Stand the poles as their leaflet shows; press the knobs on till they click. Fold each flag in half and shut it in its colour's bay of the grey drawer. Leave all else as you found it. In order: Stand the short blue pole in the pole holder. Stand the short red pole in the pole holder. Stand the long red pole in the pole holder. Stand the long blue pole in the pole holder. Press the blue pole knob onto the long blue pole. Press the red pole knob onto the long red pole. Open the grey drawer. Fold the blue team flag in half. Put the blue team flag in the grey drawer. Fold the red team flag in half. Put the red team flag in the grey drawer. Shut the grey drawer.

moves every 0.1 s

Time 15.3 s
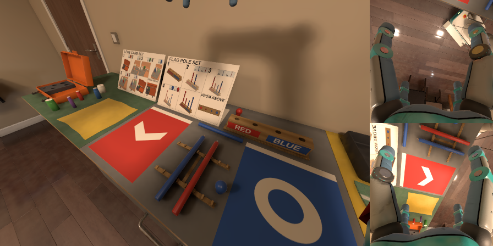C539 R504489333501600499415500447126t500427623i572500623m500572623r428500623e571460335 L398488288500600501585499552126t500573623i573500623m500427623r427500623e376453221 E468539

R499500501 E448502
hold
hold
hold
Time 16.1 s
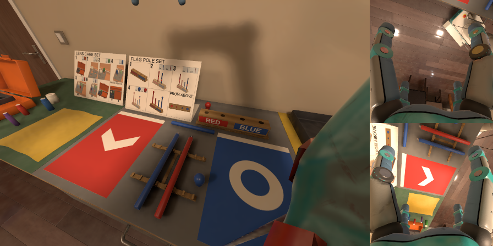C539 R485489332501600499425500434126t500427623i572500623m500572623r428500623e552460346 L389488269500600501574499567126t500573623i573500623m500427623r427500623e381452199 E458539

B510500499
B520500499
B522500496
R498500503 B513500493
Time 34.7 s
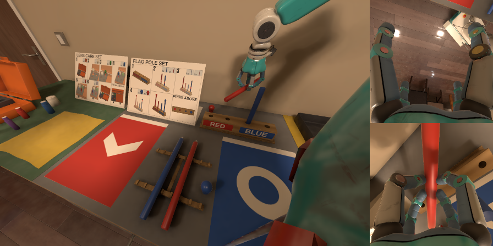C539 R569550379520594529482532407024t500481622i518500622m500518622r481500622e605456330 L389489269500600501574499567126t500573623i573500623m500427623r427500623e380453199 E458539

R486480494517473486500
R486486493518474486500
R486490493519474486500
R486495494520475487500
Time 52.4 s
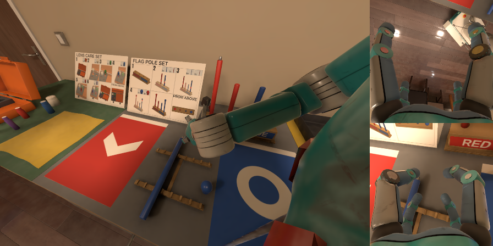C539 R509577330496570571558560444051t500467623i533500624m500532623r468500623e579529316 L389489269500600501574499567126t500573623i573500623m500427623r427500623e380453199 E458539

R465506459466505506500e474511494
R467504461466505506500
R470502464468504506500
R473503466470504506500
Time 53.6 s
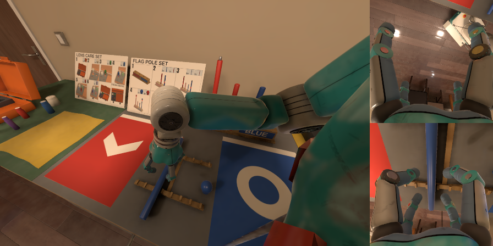C539 R486584302486599506543511411051t500467623i533500624m500532623r468500623e565537308 L389489269500600501574499567126t500573623i573500623m500427623r427500623e380453198 E458539

R497522500t500505499i493500498m500495499r506500499e499504492
R497524500t500504500i496500500m500497500r503500500e498505491
R497521500t500504499i494500499m500494499r506500499
R498517500t500510497i486500496m500486496r514500496
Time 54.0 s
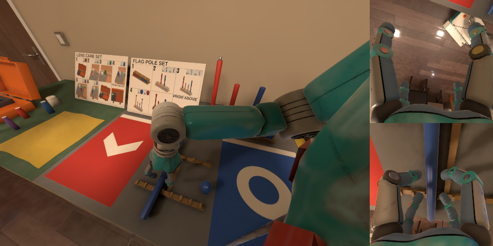C539 R485593302486599506543511411045t500471623i528500623m500530622r471500623e564539305 L389489269500600501574499567126t500573623i573500623m500427623r427500623e380453199 E458539

R499512501t500502500i497500500m500498500r502500500
R500506500t500507499i491500498m500492498r508500498
Rt500495502i508500503m500506503r493500503
R500499499i507500502m500505502r493500502
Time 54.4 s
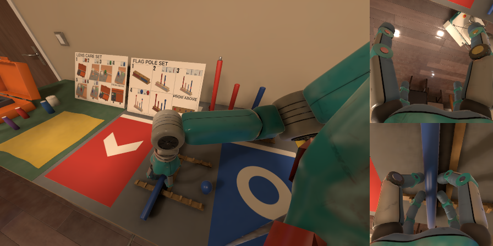C539 R484598303486599506543511411032t500477622i521500621m500522621r478500621e563539304 L389489269500600501574499567126t500573623i573500623m500427623r427500623e380453198 E458539

Rt500497501i504500502m500500502r495500502
Rm500497501r499500501
Rt500500501i499500500r500500501
Rt500499500m500495500r501500500
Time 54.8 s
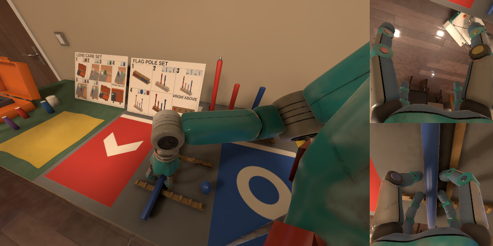C539 R484598303486599506543511411036t500473623i526500623m500523623r473500624e563539304 L389489269500600501574499567126t500573623i573500623m500427623r427500623e380453198 E458539

Rm500494500r500500499
Rm500494500
Rm500494500
Rt500504499i494500498m500494497r506500499
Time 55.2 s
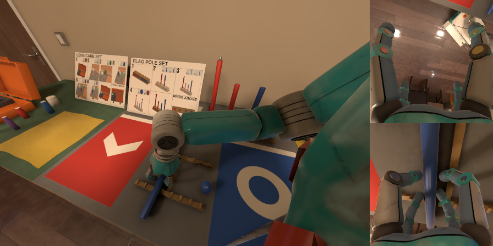C539 R484598302486599506543511411033t500472623i525500623m500519624r473500623e563539304 L389489269500600501574499567126t500573623i573500623m500427623r427500623e380453199 E458539

Rt500511496i485500494m500485492r515500495
Rt500516493i477500489m500478486r523500490
Rt500513495i483500492m500481489r519500491
Rt500508497i492500497m500485492r515500494
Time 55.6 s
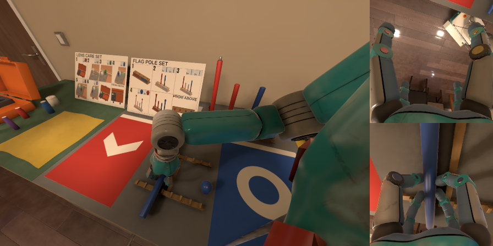C539 R484598303486599506543511411025t500477622i517500620m500516622r477500622e563539304 L389489269500600501574499567126t500573623i573500623m500427623r427500623e380453199 E458539

hold
hold
R500488500
R501476501
R501463506501498500500
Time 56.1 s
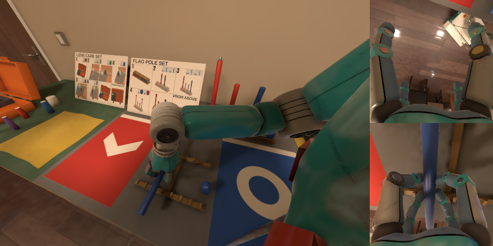C539 R484593303486599506543511411025t500477622i517500621m500516622r477500622e563538306 L389489269500600501574499567126t500573623i573500623m500427623r427500623e380453198 E458539

R502454512501496500500t500509497i491501496m499484492r516501493e500490517
R502449522501493501500t500510496i488501494m499482490r519501492e500485522
R503448531502491501500t500512495i486501493m499479488r521501490e501479528
R501449539504491500500t500513494i485501492m499478487r522501489e499475531
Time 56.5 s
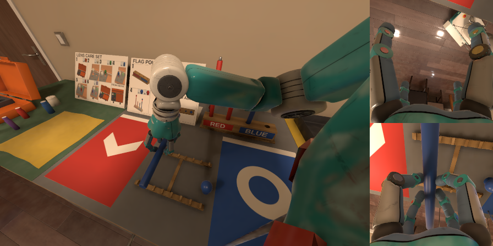C539 R485570314484599507553514416025t500478622i517500620m500516622r477500622e564532315 L389489269500600501574499567126t500573623i573500623m500427623r427500623e380453198 E458539

R499452544506492500500i485501492m499478487r522501489e497473530
R499455547509492500500i485501492m499479487r522501489e497472529
R500458548512492499500t500512494i485501492m499479487r521501489e498471527
R501460549517492498500i485501492m499479487r521501489e499470525
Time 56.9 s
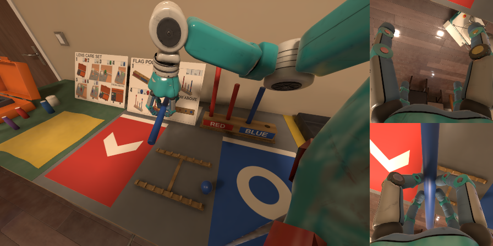C539 R484551335484597520563526426024t500478622i516500620m500516622r478500622e563520328 L389489269500600501574499567126t500573623i573500623m500427623r427500623e380453198 E458539

R503461551521492497500i485501492m498479487r521501489e502469522
R506463551524493497500i485501492m498479487r521501489e506471519
R509464551526494497500i485502492m498479488r521502489
R513466551528496497500i485502492m498479488r521502489
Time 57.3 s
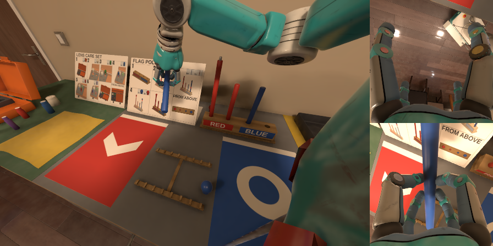C539 R487536358485585551571545446024t500478622i516500620m500516622r478500622e565507336 L389489269500600501574499567126t500573623i573500623m500427623r427500623e380453198 E458539

R518468551529498497500i485502492m498479488r521502489
R525470549529499496500i485502492m498479488r521502489
R531471546528500496500i485502492m498479488r521502489
R538474541526502496500i485502492m498479488r521502489e533485498
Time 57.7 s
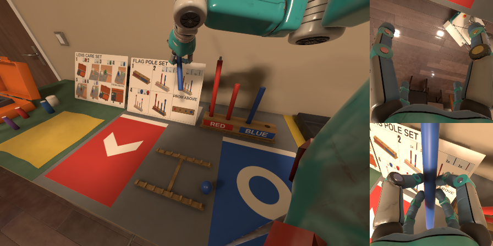C539 R496524378488561578574558467024t500478622i516500620m500516622r478500622e575497340 L389489269500600501574499567126t500573623i573500623m500427623r427500623e381453198 E458539

R545477536523503496500i485502492m498479488r521502489
R553481529519503496500i485502492m498479488r521502489
R558484521515502496500i485503492m497479488r521503489
R562487514512502497500i485503492m497479488r521503489
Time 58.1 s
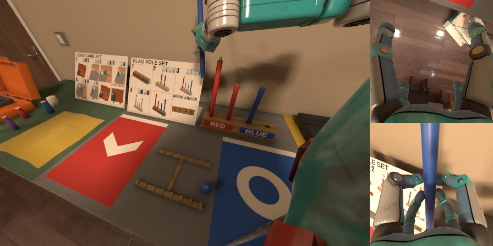C539 R522515392494534594578560483024t500478622i516500620m500516622r478500622e593488336 L389489269500600501574499567126t500573623i573500623m500427623r427500623e380453198 E458539

R564491508508501497500i485503492m497479488r522503489
R565495501505499497500i485503492m497479488r522503489
R565498495503498498500i485503492m497479488r522503489
R564501489501497498500i485503492m497479488r522503489
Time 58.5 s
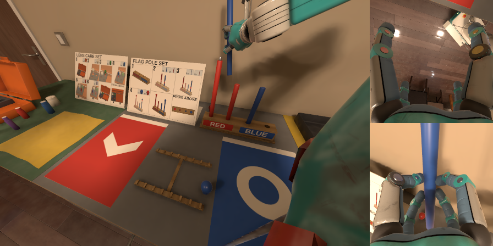C539 R549514392493528596580559488024t500478621i516500620m500516622r478500622e612466326 L389489269500600501574499567126t500573623i573500623m500427623r427500623e380453198 E458539

R563504484500495498500i485503492m497479488r522503489
R561508479500494499500i485503492m497479488r522503489
R559512475500493500500i486503492m497479488r522503489
R552519468500490501500i486503492m497479487r522503488
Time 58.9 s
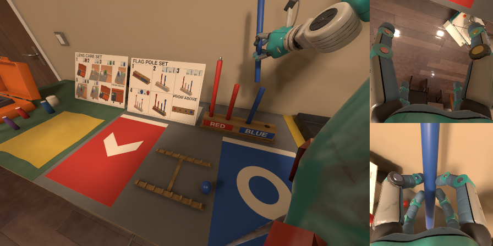C539 R572517384486528595582557495024t500478621i516500620m500516622r478500622e612439317 L389489269500600501574499567126t500573623i573500623m500427623r427500623e380453199 E458539

R543525461501488502500i486503492m497479487r522503488
R531534457501488504500i486503493m497479488r522503489
R521541458499488505500i486503492m497480488r522503488
R514547465496490504500i486504492m497480488r522503488
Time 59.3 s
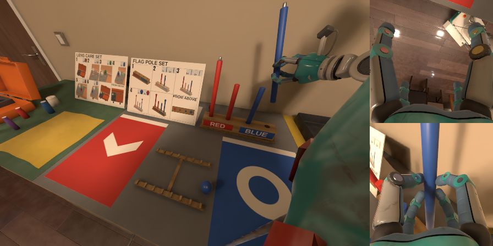C539 R587534365466528590578562511024t500478621i516500620m500516622r478500622e615446317 L389489269500600501574499567126t500573623i573500623m500427623r427500623e380453199 E458539

R511548475494493503500i486504492m497480488r522503488
R509545485494495503500i486504492m497480488r522504488
R508537493495497502500i486504492m497480488r522504488
R505521498i486504492m497480488r522504488
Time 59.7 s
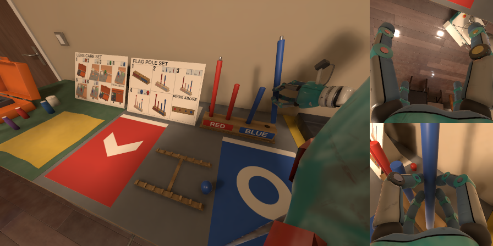C539 R590553359459533585575565511024t500478621i516500620m500516622r478500622e622462315 L389489269500600501574499567126t500573623i573500623m500427623r427500623e380453198 E458539

R501506499498500500500t500511495i486504492m496480488r522504488
Ri486504492m496480488r523504488
R500498500i486504493m496480489r522504488
R501500501i486504493m496480489r522504488
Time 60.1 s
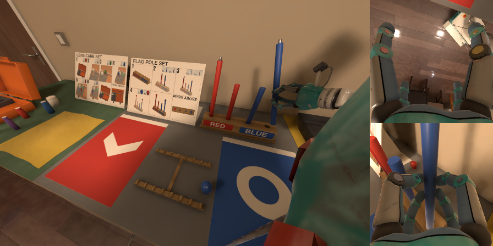C539 R590553359459534585575565510024t500478622i516500620m500516622r478500622e623463314 L389489269500600501574499567126t500573623i573500623m500427623r427500623e380453199 E458539

R501505503502500501500i486504493m496480489r522504488
R500510504i486504493m496479488r523504488
R499511505i486504493m496479488r523504488
R498508505501500500500i486504493m496480488r523504488
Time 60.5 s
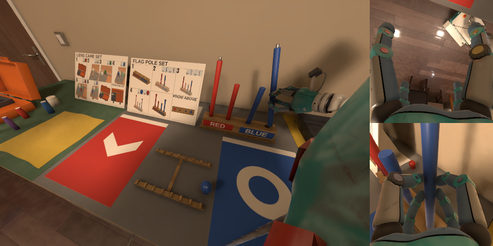C539 R590558361459532585575566511025t500478622i517500620m500516622r478500622e623468314 L389489269500600501574499567126t500573623i573500623m500427623r427500623e380453198 E458539

R498505505i486504492m496480488r523504488
R498503505i486504493m496480488r523504488
R498503504i487505493m496480488r523504488
R499503503501500501500i487505493m496480488r522504488
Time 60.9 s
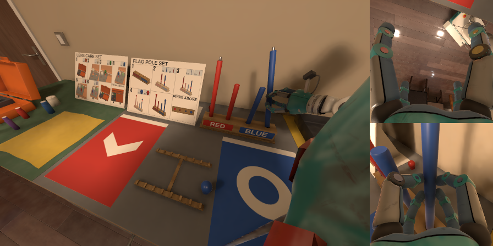C539 R589560363459532585574566512024t500478622i517500620m500516622r478500622e624471314 L389489269500600501574499567126t500573623i573500623m500427623r427500623e380453199 E458539

R503501495507500504500i487505493m496480489r521505489
R507499487513500507500i487505493m496480489r521505489
R510500482516501508500i487505492m496480489r521505489e505530489
R510501481516501507500i487505493m496480489r521505489
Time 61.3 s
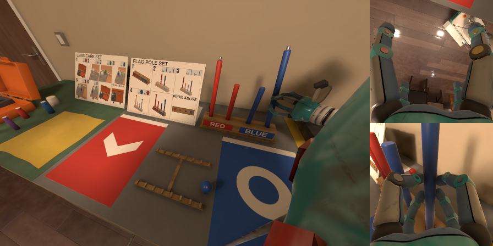C539 R592560358457512590568569523024t500478622i517500620m500516622r478500621e625480311 L389489269500600501574499567126t500573623i573500623m500427623r427500623e380453199 E458539

R508503484514500506500i487505493m496481489r521505489
R507507487511500505500t499510495i487505493m496480489r521505489
R504512492506500503500i487505493m496480489r521505489
R501517497i487505493m496480489r522505488
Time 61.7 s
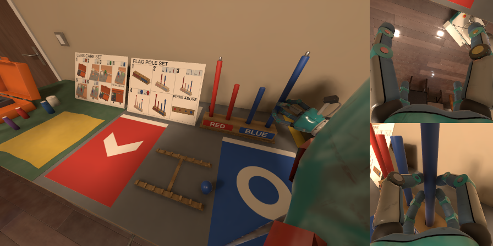C539 R594563353457498590564570532025t500478621i517500620m500516622r478500621e626492305 L389489269500600501574499567126t500573623i573500623m500427623r427500623e380453199 E458539

R500517500i487505493m496480488r522505488
R500515500i487505493m496480489r522505488
R500511499500500500500i487505493m496480489r521505489
R500507499t499510496i487505493m496480489r521505489
